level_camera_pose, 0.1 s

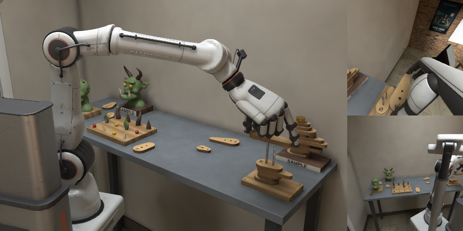R 280 445 1036, 25 93 28, 75 0 -66, 94, tips 22 -12 175, 21 143 178, 9 64 89, -14 61 79, -31 60 72. Base. Camera 1513, 0 35 94, 100 1 0
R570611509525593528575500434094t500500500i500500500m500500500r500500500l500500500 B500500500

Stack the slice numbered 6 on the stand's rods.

R575612515525593527575499434078t501514503i500485503l501500500
